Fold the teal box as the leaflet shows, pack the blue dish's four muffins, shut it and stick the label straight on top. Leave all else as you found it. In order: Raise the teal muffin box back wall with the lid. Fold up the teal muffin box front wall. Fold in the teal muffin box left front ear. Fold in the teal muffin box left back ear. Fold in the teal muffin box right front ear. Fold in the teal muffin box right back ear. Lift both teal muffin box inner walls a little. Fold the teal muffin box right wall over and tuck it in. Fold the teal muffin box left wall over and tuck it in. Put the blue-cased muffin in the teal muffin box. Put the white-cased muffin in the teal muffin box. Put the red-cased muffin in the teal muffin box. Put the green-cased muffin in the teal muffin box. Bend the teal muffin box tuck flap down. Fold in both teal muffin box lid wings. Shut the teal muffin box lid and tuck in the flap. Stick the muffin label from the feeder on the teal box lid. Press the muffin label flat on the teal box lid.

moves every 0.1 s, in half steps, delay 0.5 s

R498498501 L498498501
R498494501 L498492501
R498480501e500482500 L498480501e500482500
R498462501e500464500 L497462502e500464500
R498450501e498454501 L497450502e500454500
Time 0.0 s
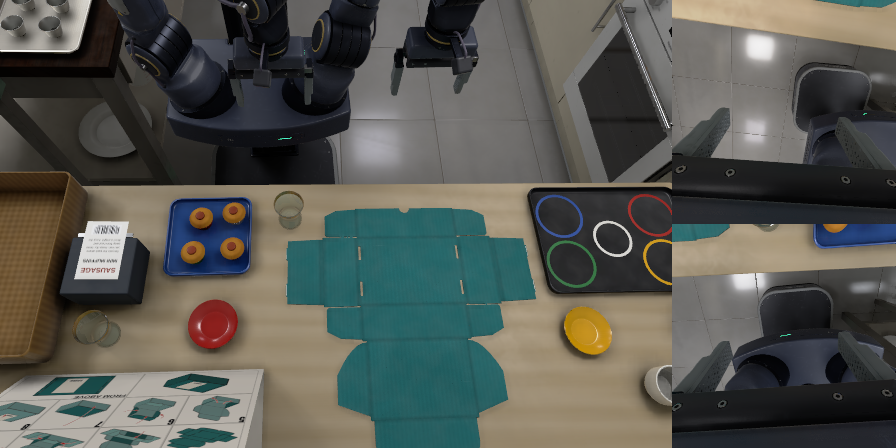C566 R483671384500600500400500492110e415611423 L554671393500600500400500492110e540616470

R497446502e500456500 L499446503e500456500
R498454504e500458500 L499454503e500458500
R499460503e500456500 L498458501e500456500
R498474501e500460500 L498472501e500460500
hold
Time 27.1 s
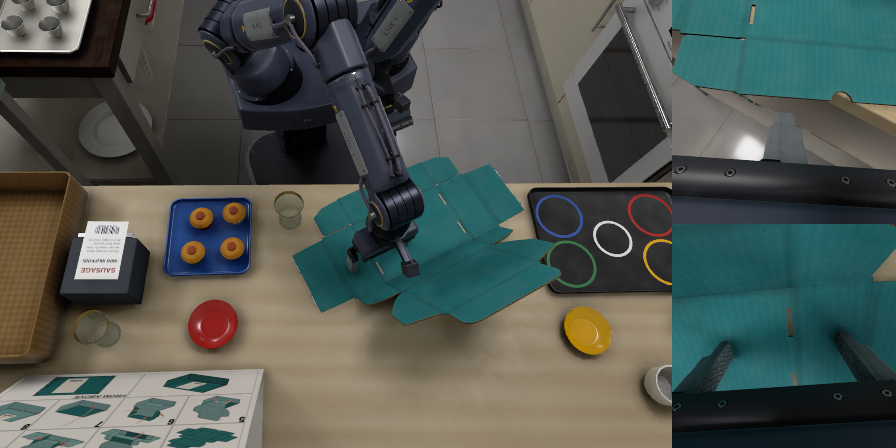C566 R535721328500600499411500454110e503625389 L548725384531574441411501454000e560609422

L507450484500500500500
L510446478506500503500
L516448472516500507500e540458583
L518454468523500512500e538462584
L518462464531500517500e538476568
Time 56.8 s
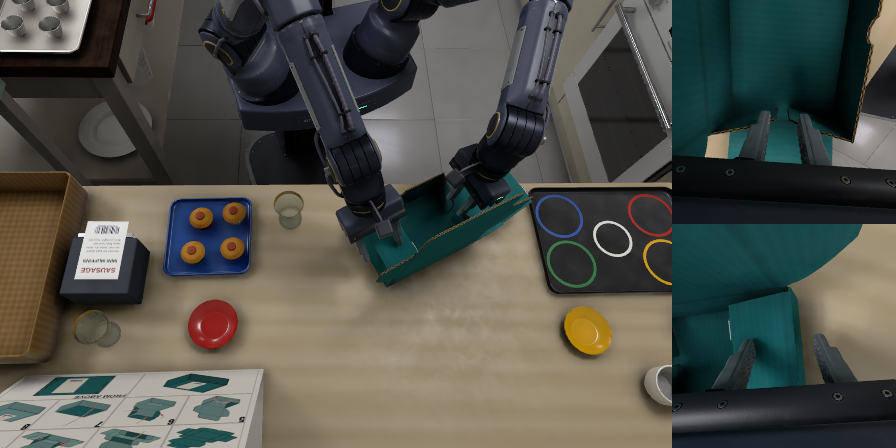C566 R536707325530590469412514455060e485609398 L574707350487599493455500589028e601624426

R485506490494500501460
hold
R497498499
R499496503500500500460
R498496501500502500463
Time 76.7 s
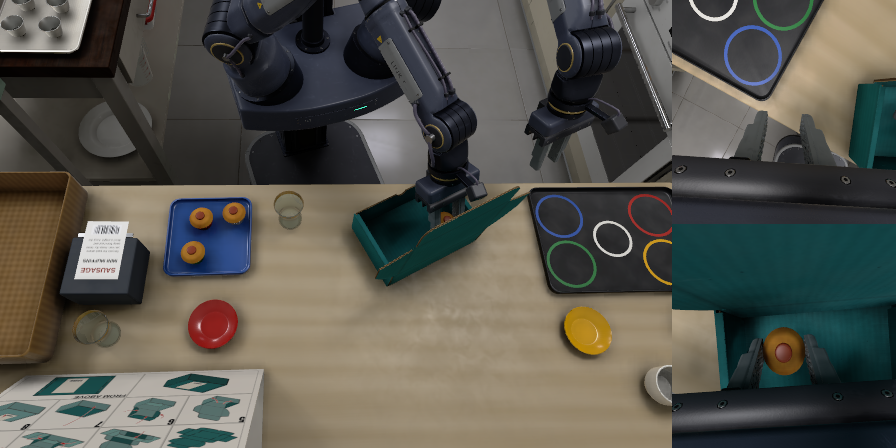C566 R569709338519591464412500452041e514619416 L613687364512597477411500455033e589605450

hold
hold
hold
hold
hold
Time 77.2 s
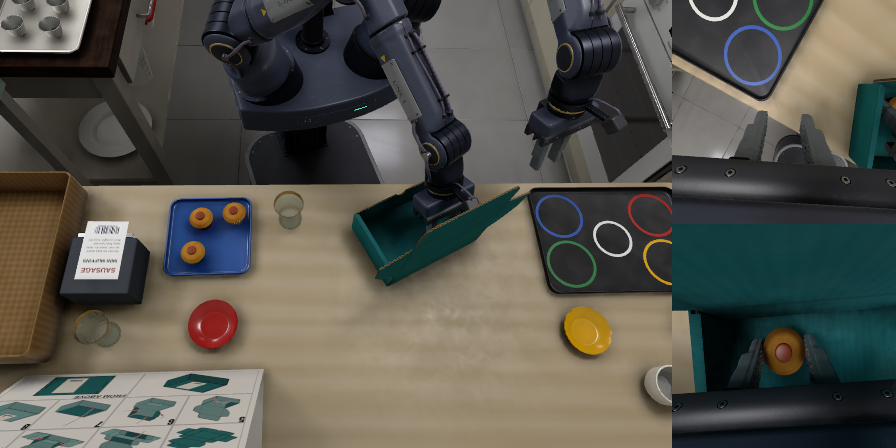C566 R569718337519591464412500452042e517624413 L613687364512597477411500455033e589605450

hold
hold
R496496500
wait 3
R495472508
R490442515
R479418519
R461416521
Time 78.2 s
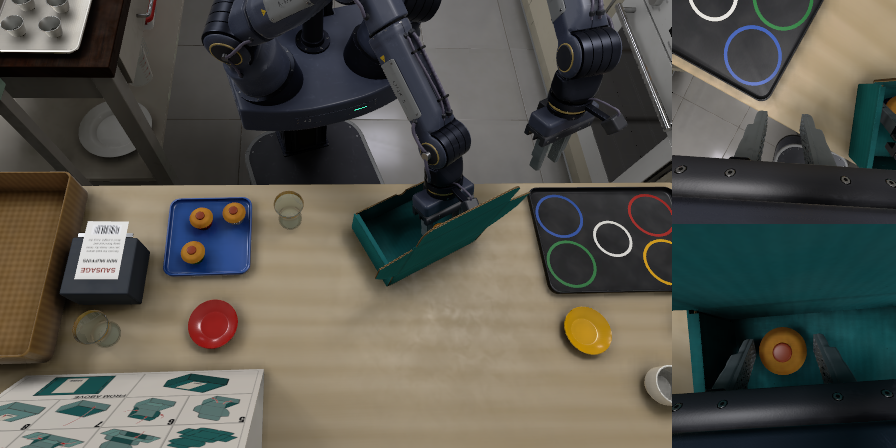C566 R569718337519591464412500452060e517624413 L613687364512597477411500455033e589605450

R430432515e446448530
R397448514
R375466513
R368472513
R365476512
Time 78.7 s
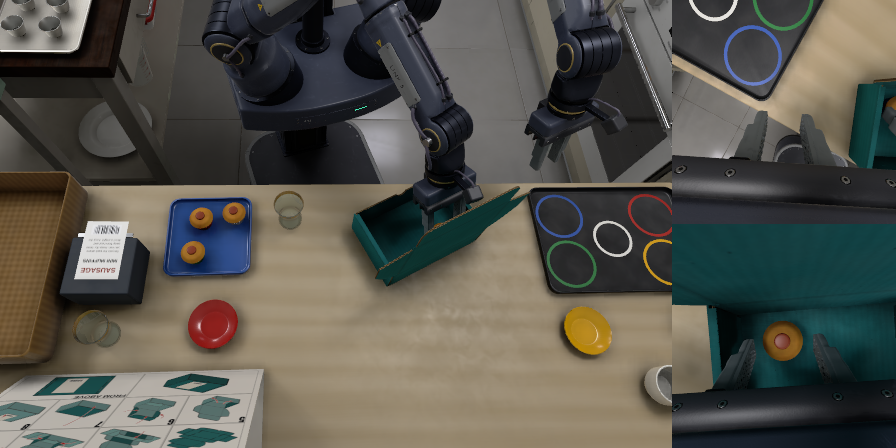C566 R567708340519591464412500452060e513618416 L613687364512597477411500455033e589605450

R364476513
R364478513
R364476513
R364474513e389482524
R370472512e387490525
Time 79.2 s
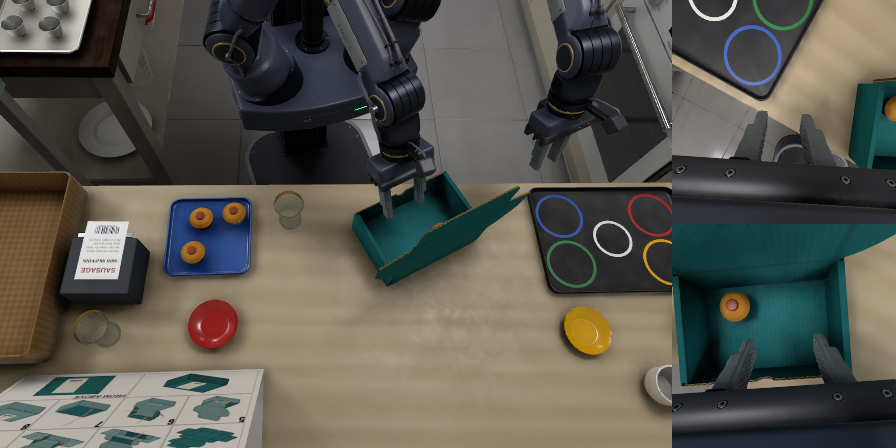C566 R542695343520591464412500452060e493604422 L613687364512597477411500455033e589605450

R401474509498496501500e399498518
R427474506498494501500
R443472506501494502500
R447474508503492501500e369532482
R440478508501488502500e334558466
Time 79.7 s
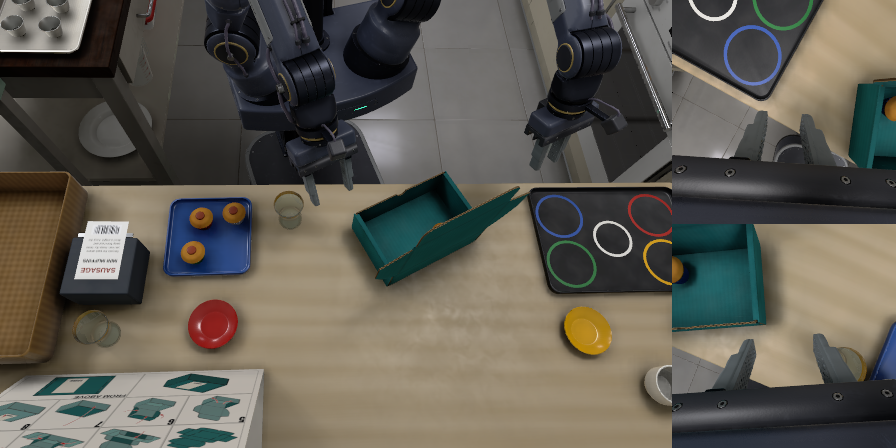C566 R507689346520591464412501452060e464595427 L613687364512597477411500455033e589605450

R418480506498484501500e327580474
R403502504497482502500e364576501
R416554507498476501500e413558502
R435596508500476500500e448540494
R440604508500476500500e452542489
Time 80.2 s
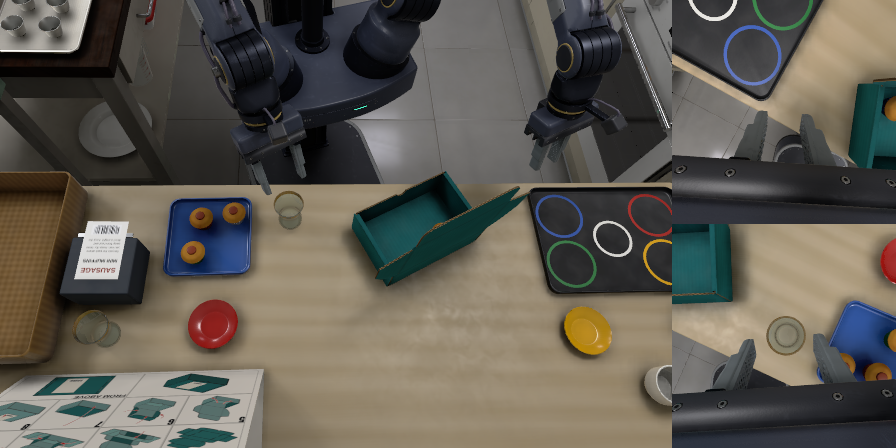C566 R488683348522591466415501447060e435598428 L613687364512597477411500455033e589605450

R444586507500480500500e455544491
R456556507500486500500e464536498
R473526505e480520502
R486510504e492508502
R497500502499500503500
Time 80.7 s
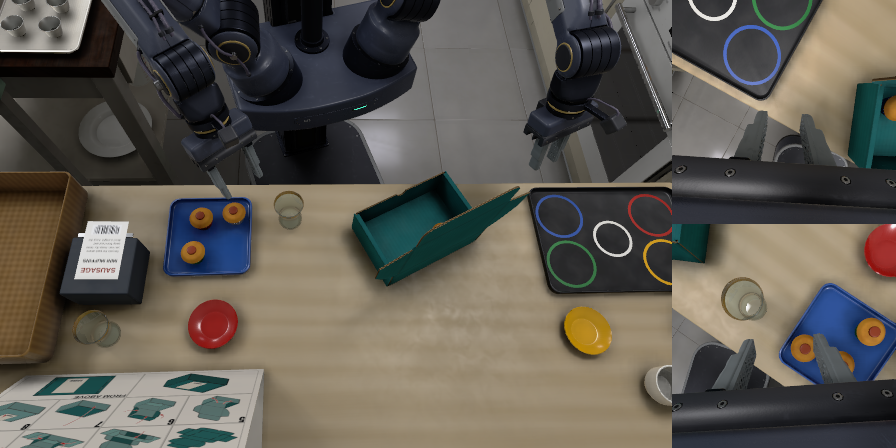C566 R468692349528591470426500433060e405615425 L613686364512597477411500455033e589605450

hold
hold
R507520496
R515540489
R520552486
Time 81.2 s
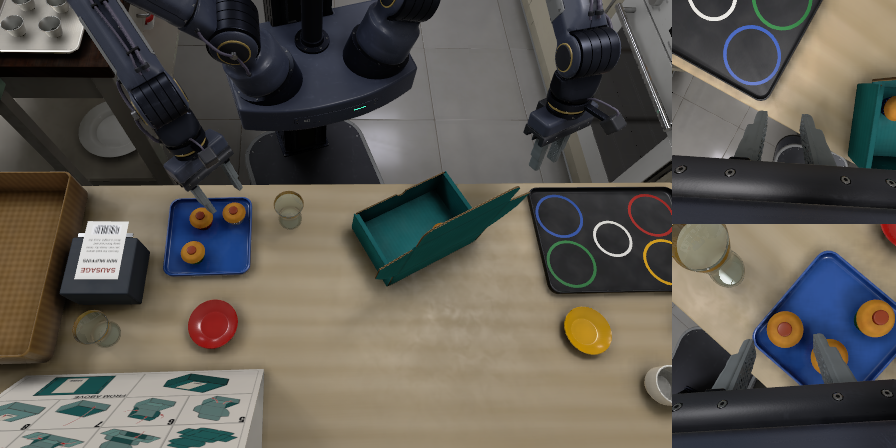C566 R458705350531591473433501425060e396623424 L613687364512597477411500455033e589605450

R518548487
R512534493
R505516497
R503506501
hold
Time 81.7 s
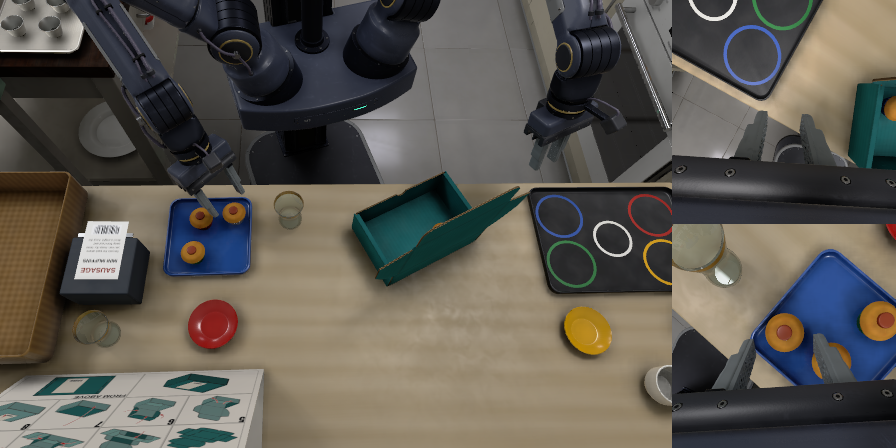C566 R459708350530591473433500425060e398622420 L613686364512597477411500455033e589605450

hold
R498498501500500500497
R498498501500500500496
hold
hold
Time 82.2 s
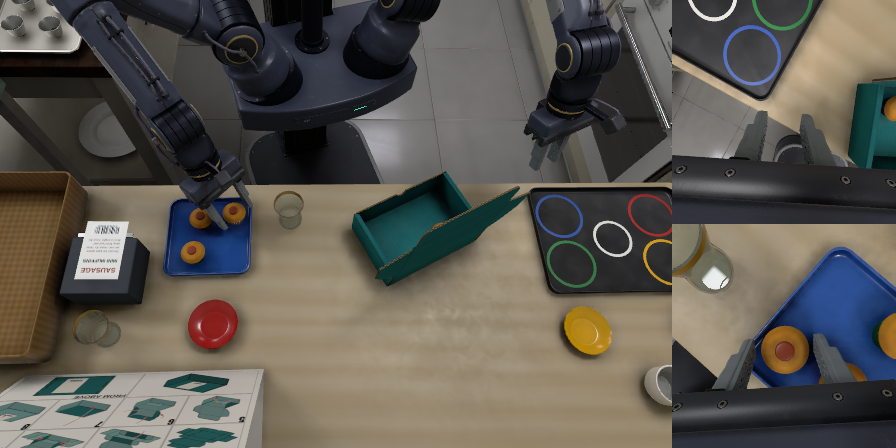C566 R462717347530591473433500425060e398624412 L613687364512597477411500455033e589605450

R501498502500500500497
hold
R501498502500500500497
R499498503
R499498503500500500497
hold
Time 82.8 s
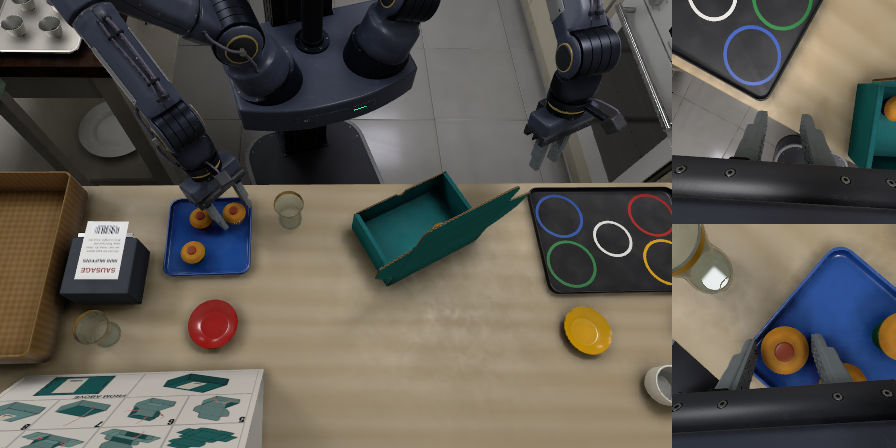C566 R462717347530591473433500425056e398624412 L613687364512597477411500455033e589605450

R501498502500500500497
hold
hold
hold
hold
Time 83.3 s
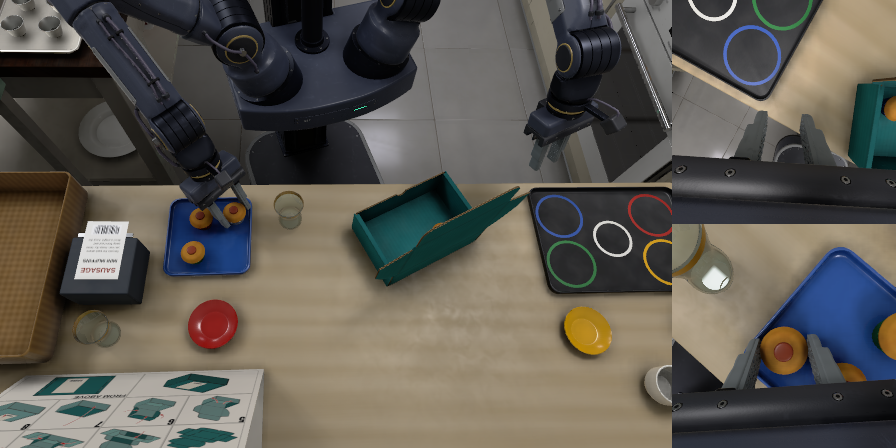C566 R462717347530591473433500425047e398624412 L613687364512597477411500455033e589605450

R499500503499500498497
R501500502499500498496
R502498503500500500508
hold
R501500502500500500508
hold
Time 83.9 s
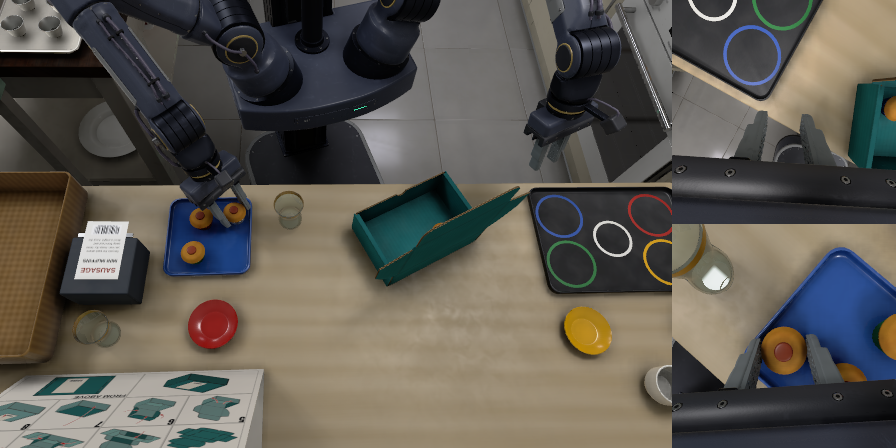C566 R463717347530591473433500425044e398624412 L613687364512597477411500455033e589605450

hold
R499498503
hold
hold
R499498503500500500508
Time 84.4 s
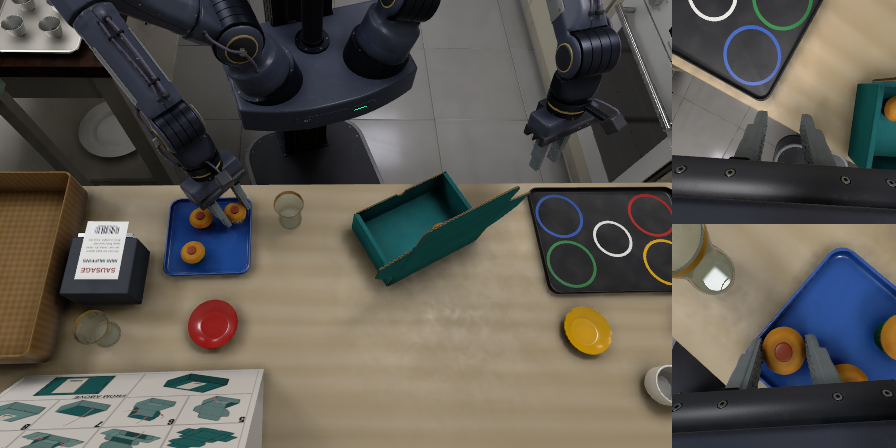C566 R463717347531591473433500425043e398624412 L613687364512597477411500455033e589605450

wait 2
R499476503
R498450504
R500422504498504501500
R508402502500510500500
R516384500500516500508e526464545
R521376497500518500500
R534392494500520500500
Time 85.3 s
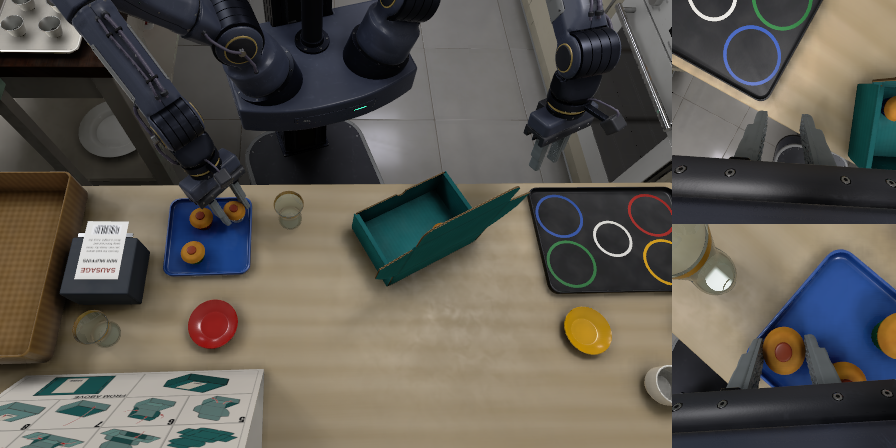C566 R463714347531591473433500425041e398624413 L613687364512597477411500455033e589605450

R548418490500518500500
R554460489500514500500
R548494490499510498500
R542510492499508498500
R540506493499508498500e608448513
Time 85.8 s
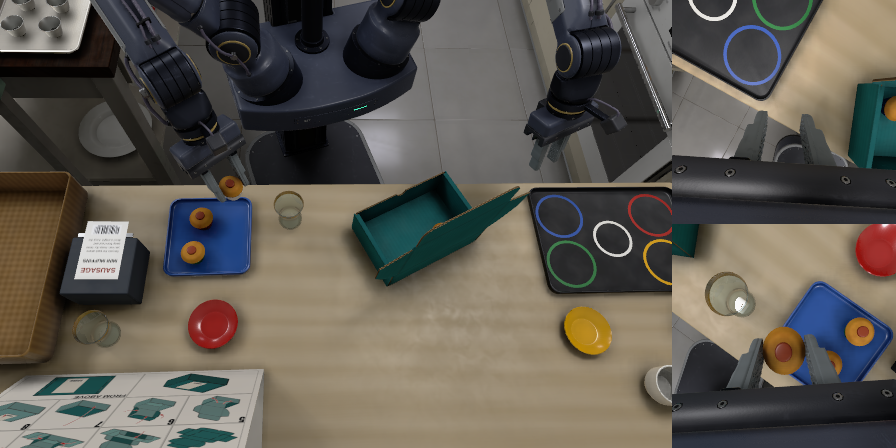C566 R466687347527591469425500434041e404615425 L613687364512597477411500455033e589605450

R541506490500508500500e638444521
R555514486500510500500e653454508
R584526481500512500500e657474487
R609534476499514498500e657492471
R623542472499510498500
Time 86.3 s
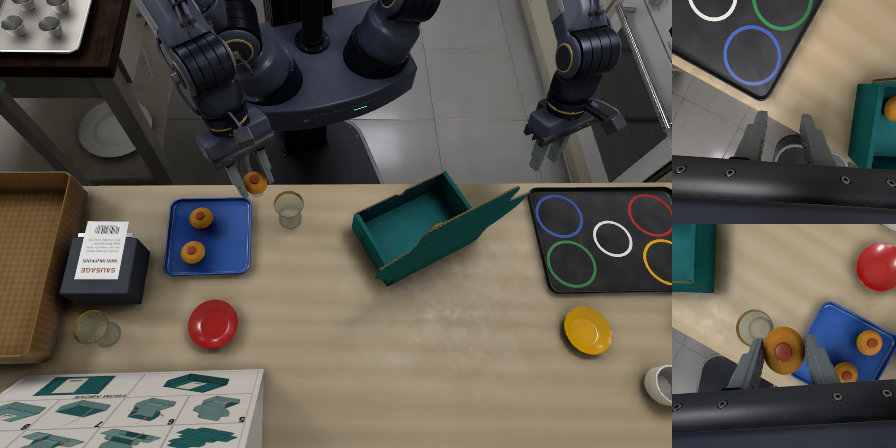C566 R478681344524591467419500442041e420605425 L613687364512597477411500455033e589605450

R625540473499506498500
R628540473
R626532474
R627524472
R625516473
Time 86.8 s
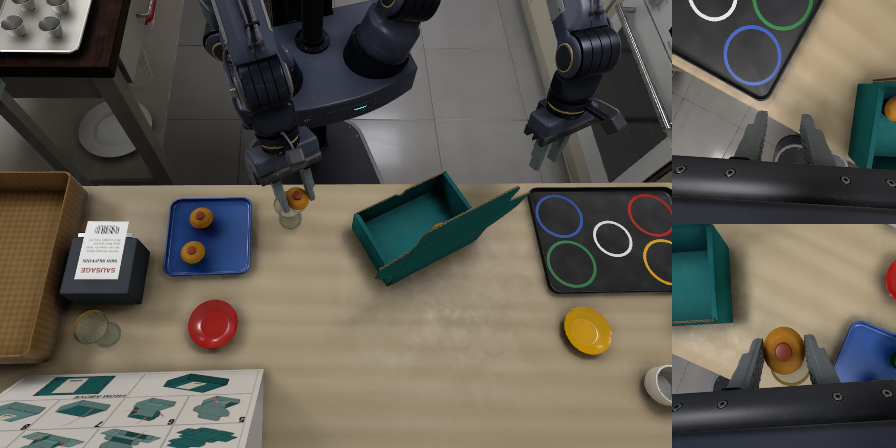C566 R495686339520592465413500450040e459595424 L613687364512597477411500455033e589605450

R613514480
R592526487
R562546496e556542485
R534564499
R515570498
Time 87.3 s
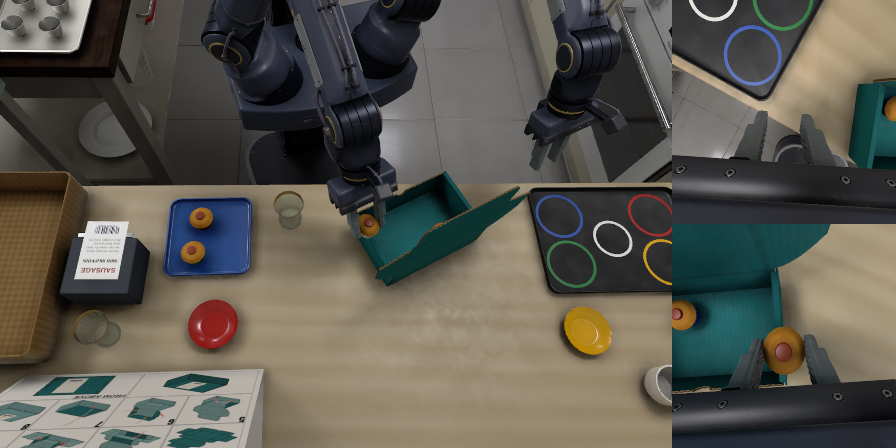C566 R528696332519592464412500452040e489603414 L613687364512597477411500455033e589605450

R504562495
R500544496
R501522497
R500508500
R498502501500500500519
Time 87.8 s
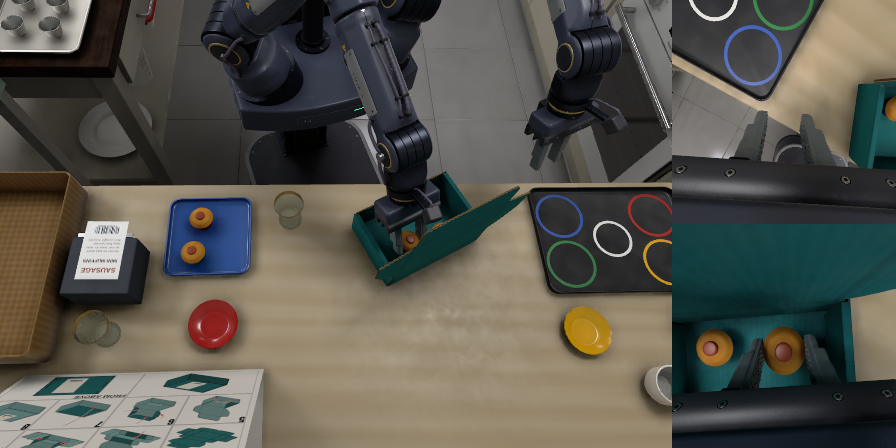C566 R549707328519591464412500452040e506615409 L613687364512597477411500455033e589605450

hold
hold
hold
hold
hold
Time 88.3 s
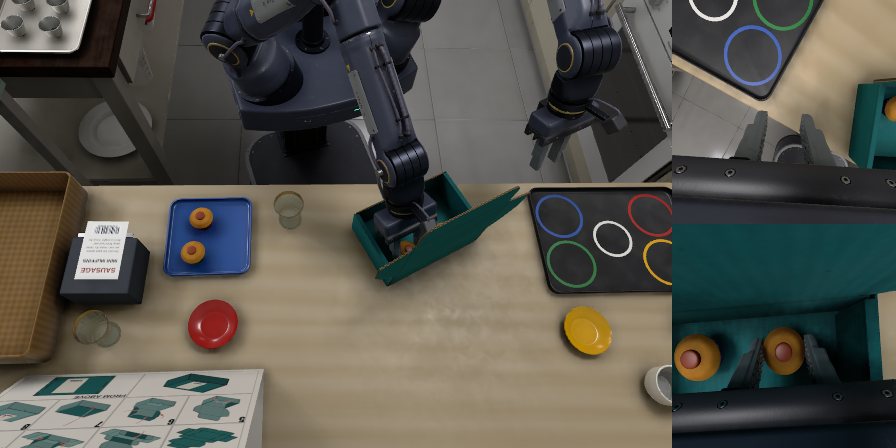C566 R550718327519591464412500452040e509619405 L613687364512597477411500455033e589605450

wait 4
R496498500
hold
hold
R498498501
hold
R498496501
R495476508
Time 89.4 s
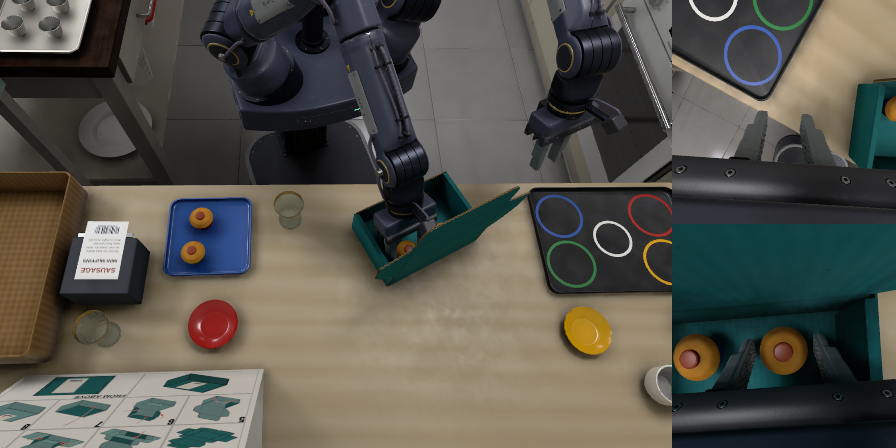C566 R550718327519591464412500452059e509619405 L613687364512597477411500455033e589605450

R491448512
R481424518
R470414520
R440422521
R408442521
R380458522e417450528
R370468523
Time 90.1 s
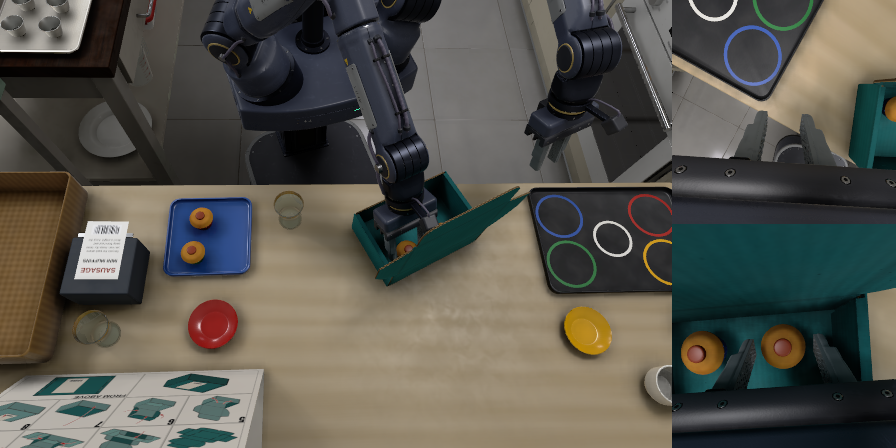C566 R550713328519591464412500452059e507616407 L613687364512597477411500455033e589605450

R370474523
R365474523
R364474522
R364474522
R364474522
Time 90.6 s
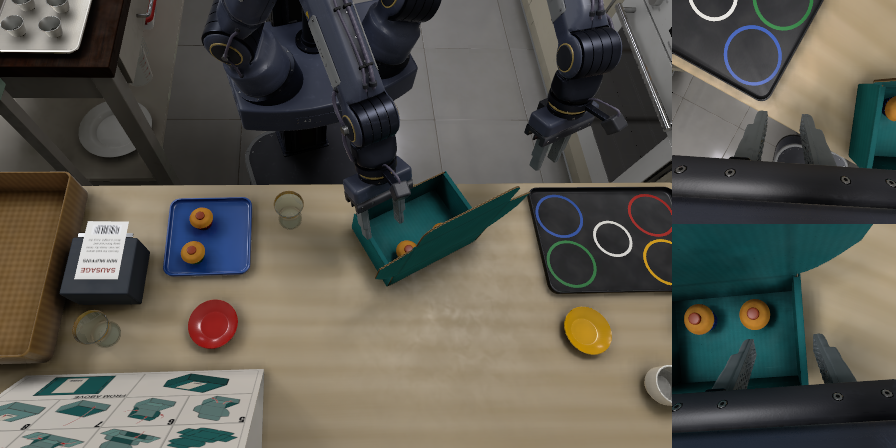C566 R535697333520591464412500452059e490604416 L613687364512597477411500455033e589605450

R367474522e372502536
R393482519e375514525
R427490515e358534500
R448494510
R450492506
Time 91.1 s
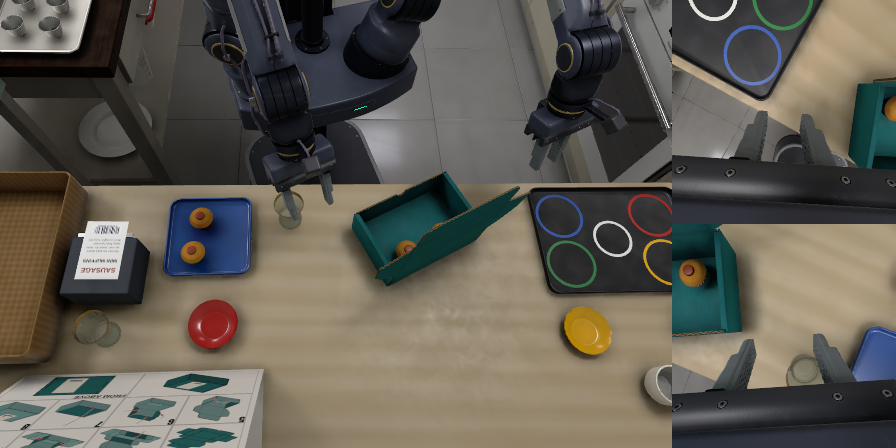C566 R502690338520591464412500452059e462596423 L613687364512597477411500455033e589605450

R448490507
R443500510
R426524516
R412552517
R414578516
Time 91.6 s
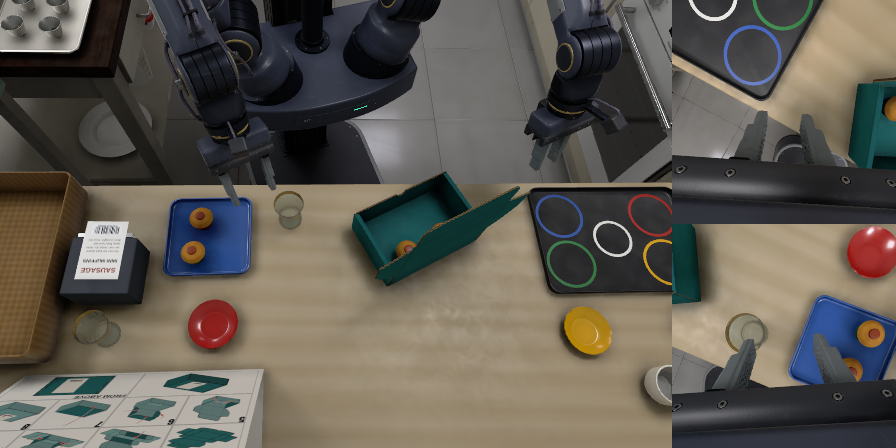C566 R474686343520591465412501452059e425602426 L613687364512597477411500455033e589605450

R425586514
R440568512
R459540510
R479518508
hold
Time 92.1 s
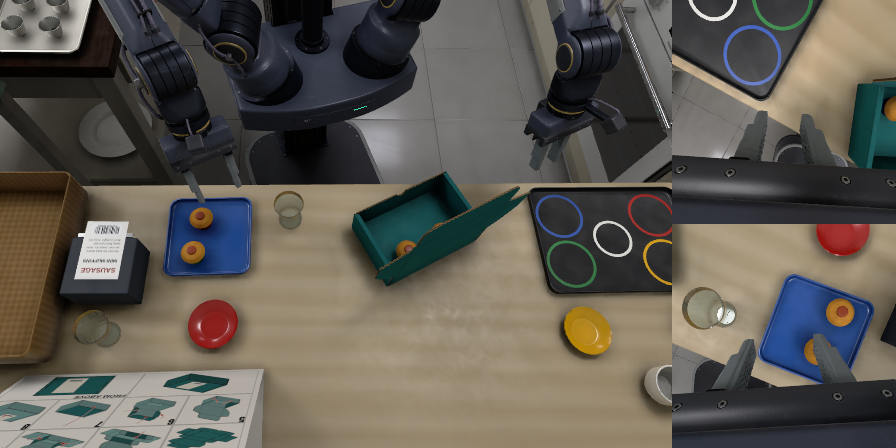C566 R457690346520591464412500452059e406613430 L613687364512597477411500455033e589605450

hold
hold
hold
hold
R503496501
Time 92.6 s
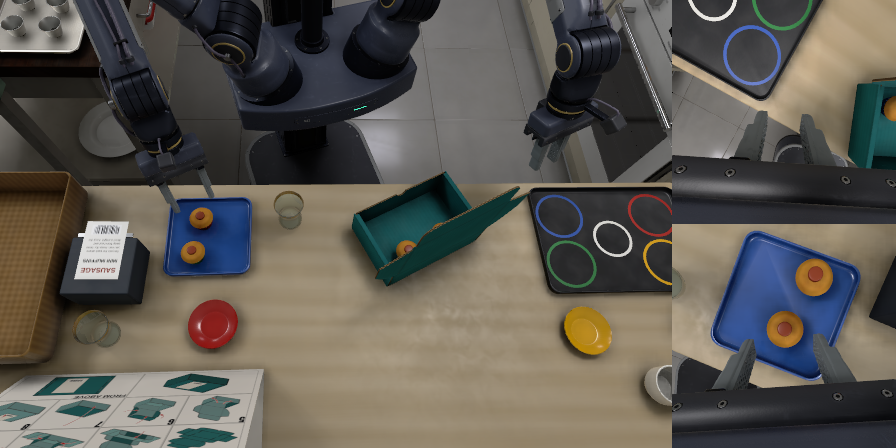C566 R443705348520591464412500452059e401617432 L613686364512597477411500455033e589605450

hold
hold
hold
R505520492
R510542485
R512552481
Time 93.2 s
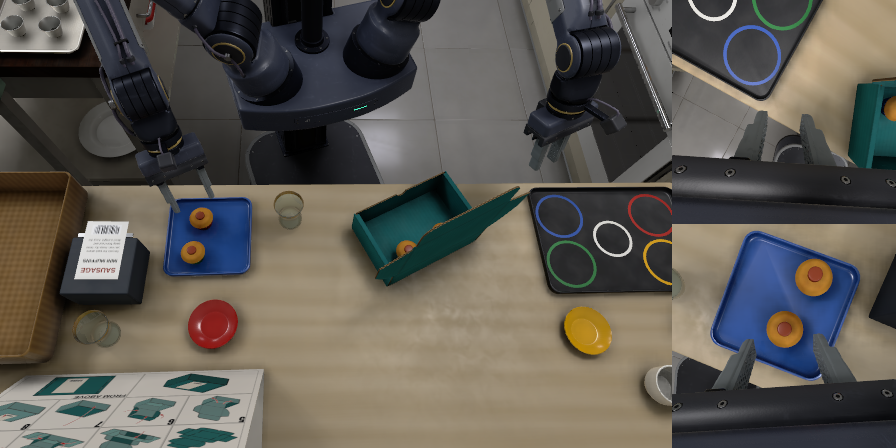C566 R444705348519591464412500452059e401617432 L613687364512597477411500455033e589605450

R511546484
R508532490
R504516495
R500506500
hold
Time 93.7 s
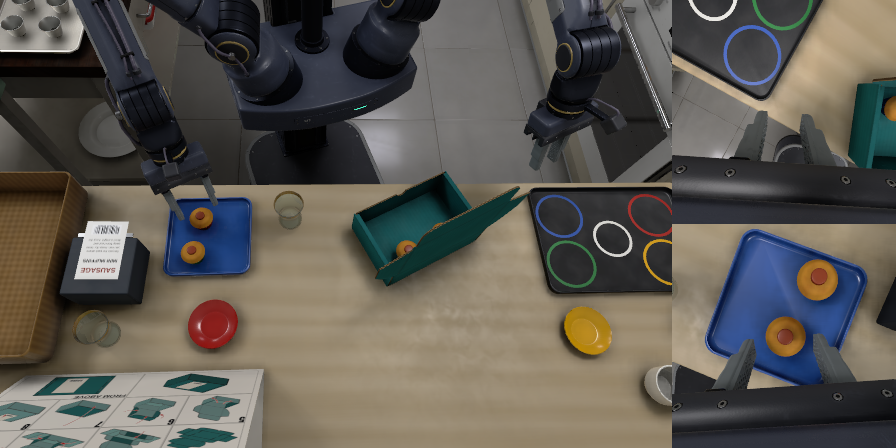C566 R445711345519591464412500452059e402617427 L613687364512597477411500455033e589605450

hold
R501498502500500500497
hold
hold
R499498503500500500497
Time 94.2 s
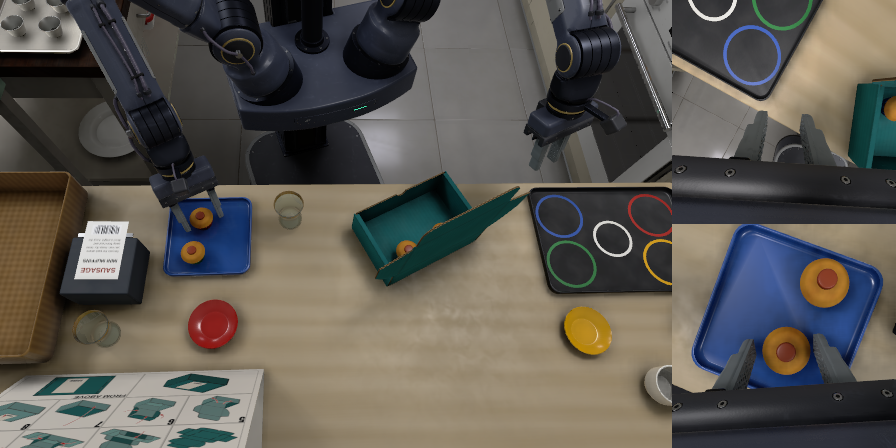C566 R446717343519591464412500452059e401619419 L613687364512597477411500455033e589605450

hold
R501498502500500500497
hold
R500498500498500501497
R499498503
R499498503500500500497
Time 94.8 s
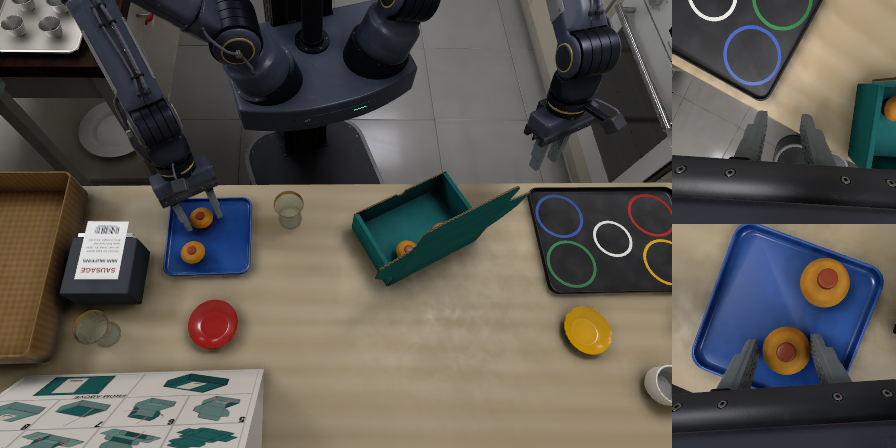C566 R446717343519591465412500452054e401619419 L613687364512597477411500455033e589605450

hold
hold
hold
R501498502500500500497
hold
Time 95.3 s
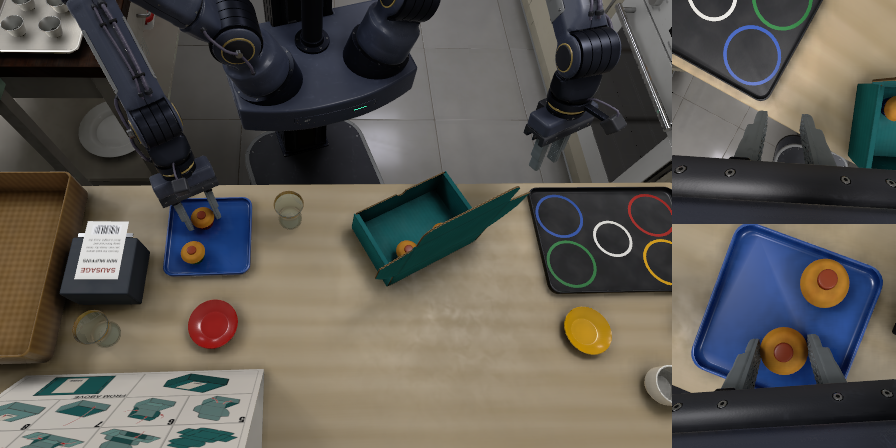C566 R446717343519591464412500452047e402618419 L613687364512597477411500455033e589605450

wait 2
R499476505
R500452507500500500497
R514428508500500500496
R533412509500500500508e524472537
R548394507e521476536
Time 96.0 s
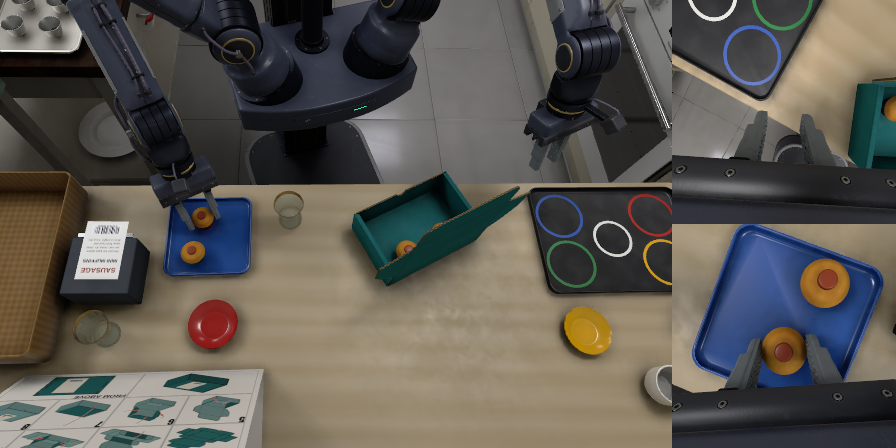C566 R446717343519591465412500452044e402619419 L613687364512597477411500455033e589605450

R556386504499500498508e513486527
R560384504e508494514
R563394505e513492502
R580432506500500500500e539474487
R596482506e573454478
